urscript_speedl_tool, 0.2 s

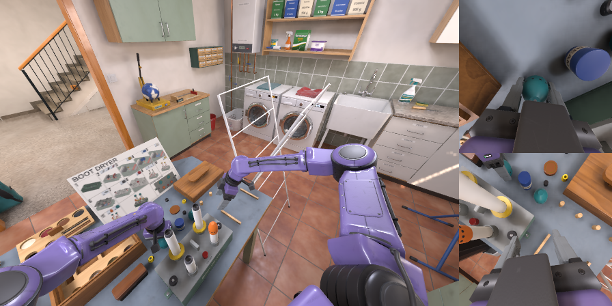R -42 589 446, -42 91 -6, -15 0 99, 68. L -285 726 330, 0 100 0, 99 0 15, 48. Base. Camera 743, 0 59 80, 100 0 0

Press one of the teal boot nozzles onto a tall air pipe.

speedl(in_tool([0.000, 0.000, 0.000, 0.00, 0.00, 0.00]), a=5) # right
rq_move(72) # right
speedl(in_tool([-0.002, 0.001, -0.180, 0.00, 0.00, -0.09]), a=5) # left
rq_move(151) # left
set_base([0.000, 0.000, 0.00])
